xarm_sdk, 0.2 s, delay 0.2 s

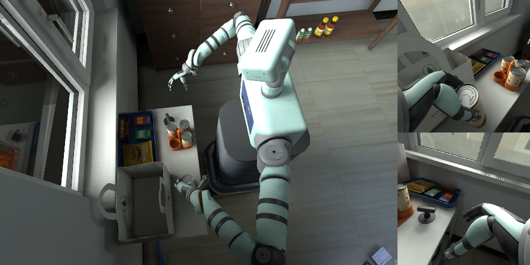R 361 -328 111, 8 50 -86, 99 -15 0, 75, tips 12 -4 105, 18 83 106, 3 83 106. L 365 217 227, -24 -43 -87, -96 26 14, 46, tips 12 -9 105, 18 -67 105, 3 -68 105. Base. Camera 341 417 1277, -5 -37 -93, -99 13 0
right.set_servo_cartesian([360.8, -327.6, 110.8, 179.9, -30.2, 81.6])
right.set_gripper_position(787)
right.move_thumb(12.4, -4.5, 104.9)
right.move_index(17.9, 82.9, 105.6)
right.move_middle(2.9, 82.7, 105.6)
left.set_servo_cartesian([365.1, 217.2, 227.3, 171.1, -28.1, -100.7])
left.set_gripper_position(483)
left.move_thumb(11.8, -9.2, 104.7)
left.move_index(17.5, -67.4, 105.2)
left.move_middle(3.3, -67.8, 105.1)
base.move(0.0, 0.0, 0.0)

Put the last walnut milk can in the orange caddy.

right.set_servo_cartesian([360.8, -327.4, 110.9, 179.9, -30.3, 81.6])
right.set_gripper_position(795)
right.move_thumb(12.5, -5.0, 104.8)
right.move_index(17.9, 83.0, 105.6)
right.move_middle(2.9, 83.3, 105.6)
left.set_servo_cartesian([386.0, 123.8, 246.2, 168.5, -29.5, -106.9])
left.set_gripper_position(330)
left.move_thumb(14.7, -41.1, 96.7)
left.move_index(16.9, -46.3, 100.5)
left.move_middle(3.7, -54.6, 102.0)
base.move(0.0, 0.1, 0.0)
